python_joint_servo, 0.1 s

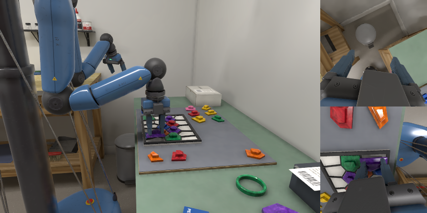R joints 11 -14 127 0 -112 87, 333 -262 62, 1 1 -100, -99 13 -1, 35. L joints 40 -5 137 0 -106 -3, 357 448 177, 33 28 -90, 61 -79 -2, 94. Torso joints 694. Base. Camera 75 -895 377, 38 87 -31, 92 -40 1
right.servo_j([0.186, -0.245, 2.213, 0.008, -1.959, 1.519])
right.gripper.move(0.035)
left.servo_j([0.697, -0.092, 2.395, -0.002, -1.852, -0.050])
left.gripper.move(0.094)
torso.move(0.694)
base.move(0.000, 0.000, 0.000)

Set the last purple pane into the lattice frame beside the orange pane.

right.servo_j([0.188, -0.250, 2.186, 0.010, -1.932, 1.524])
right.gripper.move(0.025)
